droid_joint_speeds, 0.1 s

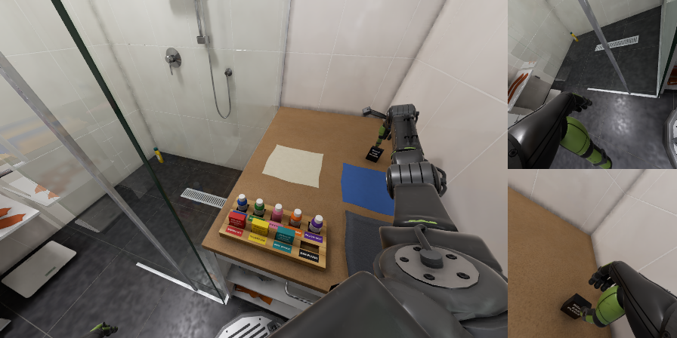R joints 53 61 2 34 14 -57 22, 422 -849 935, 7 -18 -98, 37 -91 20, 45, tips 15 17 124, 21 77 126, 4 77 126, -13 77 122, -28 79 110. L joints -30 42 -2 120 22 -58 26, 280 320 654, -17 1 -99, -99 0 17, 96, tips 15 12 123, 21 -106 124, 4 -106 125, -13 -107 122, -28 -104 102. Torso joints 375. Base. Head -27 42. Camera 95 -40 1350, 66 -34 -67, -45 -89 0

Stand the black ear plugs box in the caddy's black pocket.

[-0.04, 0.00, 0.02, 0.03, 0.01, -0.01, 0.01, 0.54, 0.000, 0.000, 0.000, 0.000, 0.000, 0.000, 0.000, 0.000, 0.000, 0.000, 0.000, 0.000, 0.000, 0.000, 0.000, 0.00, 0.00, 0.00, 0.00, 0.00, 0.00, 0.00, 0.00, 0.000, 0.000, 0.000, 0.000, 0.000, 0.000, 0.000, 0.000, 0.000, 0.000, 0.000, 0.000, 0.000, 0.000, 0.000, 0.000, 0.000, 0.000, 0.00, 0.00, 0.00]
